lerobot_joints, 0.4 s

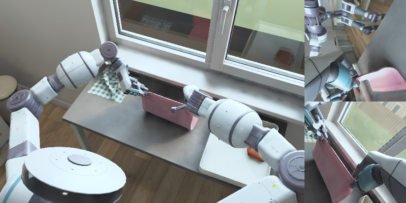R joints 147 45 -120 115 61 -45 58, 764 -93 195, 14 -2 -99, 88 45 12, 0, tips 20 48 154, 31 67 156, 5 65 155. L joints 102 48 -63 87 129 -84 -144, 760 142 193, 35 -71 -60, 93 35 13, 0, tips 22 -49 154, 27 -68 156, 9 -56 79. Torso joints 368. Base. Camera -31 -322 1315, 53 29 -80, 42 -91 -4
{"right_j1.pos": 147.1, "right_j2.pos": 44.5, "right_j3.pos": -119.7, "right_j4.pos": 114.5, "right_j5.pos": 61.3, "right_j6.pos": -44.8, "right_j7.pos": 57.7, "right_grip.pos": 0, "right_thumb_x.pos": 20.3, "right_thumb_y.pos": 48.1, "right_thumb_z.pos": 154.5, "right_index_x.pos": 31.5, "right_index_y.pos": 66.6, "right_index_z.pos": 155.7, "right_middle_x.pos": 5.2, "right_middle_y.pos": 65.0, "right_middle_z.pos": 154.8, "left_j1.pos": 101.6, "left_j2.pos": 47.9, "left_j3.pos": -62.9, "left_j4.pos": 86.9, "left_j5.pos": 129.3, "left_j6.pos": -83.8, "left_j7.pos": -144.4, "left_grip.pos": 0, "left_thumb_x.pos": 22.2, "left_thumb_y.pos": -48.8, "left_thumb_z.pos": 154.2, "left_index_x.pos": 27.4, "left_index_y.pos": -68.2, "left_index_z.pos": 156.3, "left_middle_x.pos": 8.8, "left_middle_y.pos": -55.9, "left_middle_z.pos": 78.6, "t1.pos": 367.6, "forward.pos": 0.0, "left.pos": 0.0, "turn_left.pos": 0.0}

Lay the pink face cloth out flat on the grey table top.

{"right_j1.pos": 138.3, "right_j2.pos": 49.9, "right_j3.pos": -119.7, "right_j4.pos": 125.0, "right_j5.pos": 38.8, "right_j6.pos": -46.9, "right_j7.pos": 72.2, "right_grip.pos": 0, "right_thumb_x.pos": 22.9, "right_thumb_y.pos": 69.3, "right_thumb_z.pos": 147.4, "right_index_x.pos": 29.5, "right_index_y.pos": 52.4, "right_index_z.pos": 150.2, "right_middle_x.pos": 5.9, "right_middle_y.pos": 59.0, "right_middle_z.pos": 152.1, "left_j1.pos": 92.7, "left_j2.pos": 55.6, "left_j3.pos": -63.2, "left_j4.pos": 100.3, "left_j5.pos": 125.0, "left_j6.pos": -73.1, "left_j7.pos": -149.6, "left_grip.pos": 0, "left_thumb_x.pos": 22.9, "left_thumb_y.pos": -68.8, "left_thumb_z.pos": 147.3, "left_index_x.pos": 28.5, "left_index_y.pos": -46.6, "left_index_z.pos": 148.3, "left_middle_x.pos": 8.8, "left_middle_y.pos": -56.0, "left_middle_z.pos": 78.6, "t1.pos": 368.2, "forward.pos": -0.1, "left.pos": 0.0, "turn_left.pos": 0.0}
